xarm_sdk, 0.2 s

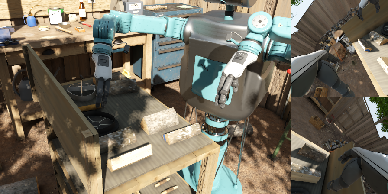R 658 -149 212, 16 -10 -98, 67 75 3, 75, tips 15 2 124, 21 92 125, 4 92 125. L 443 185 253, 0 0 -100, -100 0 0, 96, tips 15 12 123, 21 -106 124, 4 -106 125. Base. Camera 1145 427 620, -68 -55 -48, -64 77 2
right.set_servo_cartesian([658.1, -149.3, 212.1, 178.2, 10.5, 137.9])
right.set_gripper_position(662)
right.move_thumb(15.3, 2.0, 124.5)
right.move_index(21.1, 91.9, 125.5)
right.move_middle(4.1, 91.5, 125.4)
left.set_servo_cartesian([442.7, 185.4, 253.1, -180.0, 0.0, -90.0])
left.set_gripper_position(850)
left.move_thumb(15.2, 12.0, 123.1)
left.move_index(21.2, -105.7, 124.2)
left.move_middle(4.1, -106.2, 125.3)
base.move(0.0, 0.0, 0.0)

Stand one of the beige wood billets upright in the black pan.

right.set_servo_cartesian([667.7, -145.4, 169.2, 177.6, 12.7, 147.8])
right.set_gripper_position(659)
right.move_thumb(15.3, 2.9, 124.2)
right.move_index(21.0, 91.1, 125.2)
right.move_middle(4.4, 91.0, 125.0)
left.set_servo_cartesian([442.4, 185.2, 253.2, -180.0, 0.0, -90.0])
base.move(-0.1, 0.0, 0.0)
